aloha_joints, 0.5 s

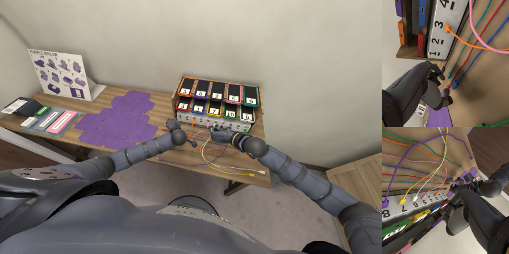R joints 32 41 -63 117 31 -34 -91, 507 -22 154, 93 31 -20, -37 76 -53, 0, tips 21 44 80, 18 47 124, 6 43 74, -10 41 66, -22 38 59. L joints 20 30 -53 104 -19 -90 40, 495 236 30, 6 59 -81, -100 1 -7, 13, tips 17 -27 106, 17 -67 108, 6 -43 74, -10 -40 66, -22 -39 60. Torso joints 767. Base. Head 14 55. Camera 120 17 667, 56 14 -82, 24 -97 0
[0.345, 0.518, -0.923, 1.819, -0.338, -1.570, 0.696, 0.14, 0.017, -0.027, 0.106, 0.017, -0.067, 0.108, 0.006, -0.043, 0.074, -0.010, -0.040, 0.066, -0.022, -0.039, 0.060, 0.565, 0.712, -1.096, 2.050, 0.536, -0.601, -1.596, 0.00, 0.021, 0.044, 0.080, 0.018, 0.047, 0.124, 0.006, 0.043, 0.074, -0.010, 0.041, 0.066, -0.022, 0.038, 0.059, 0.767, 0.000, 0.000, 0.000, 0.241, 0.960]

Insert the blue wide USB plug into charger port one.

[0.327, 0.510, -0.933, 1.774, -0.361, -1.528, 0.725, 0.10, 0.017, -0.030, 0.106, 0.017, -0.065, 0.107, 0.006, -0.043, 0.074, -0.010, -0.040, 0.066, -0.021, -0.039, 0.060, 0.565, 0.712, -1.096, 2.050, 0.535, -0.601, -1.596, 0.00, 0.021, 0.044, 0.080, 0.018, 0.047, 0.124, 0.006, 0.043, 0.075, -0.010, 0.041, 0.066, -0.022, 0.038, 0.059, 0.767, 0.000, 0.000, 0.000, 0.243, 0.959]
